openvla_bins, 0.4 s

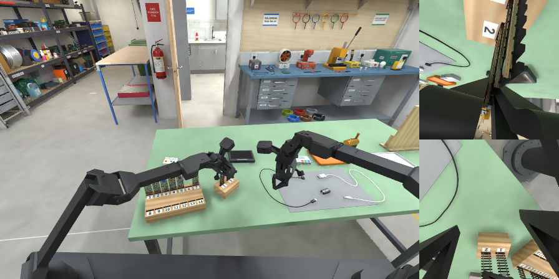R 247 153 680, -18 78 60, -41 49 -76, 66. L 92 128 822, 55 26 80, -68 -41 60, 4. Camera 685, 0 -83 -56

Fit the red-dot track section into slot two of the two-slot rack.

128 128 128 128 128 128 255 128 135 132 129 129 127 0
